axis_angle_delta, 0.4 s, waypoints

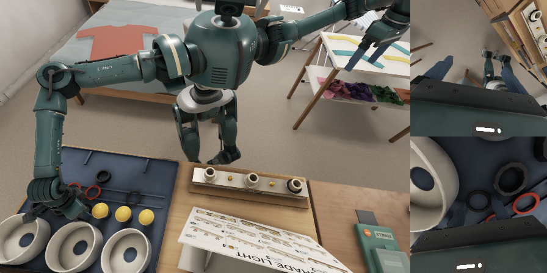R 276 -649 16, 0 0 -100, -90 -44 0, 54. L 350 332 401, 0 0 -100, 0 -100 0, 110. Base. Camera 609 -397 736, -50 31 -81, 45 89 7

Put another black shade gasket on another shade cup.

right position: 0.0 0.0 1.7; rotation: 0.96 0.28 0.03 0.1; gripper: 4.5
left position: 0.0 0.0 0.0
